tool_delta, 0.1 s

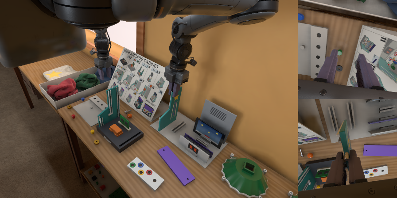R 139 478 689, 0 100 1, 70 0 -72, 12. L -231 587 987, 1 100 0, 71 0 70, 38. Base. Camera 728, 3 60 80, 100 -6 0

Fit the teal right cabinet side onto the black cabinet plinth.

R448481497500499500488 L500500500500500500500
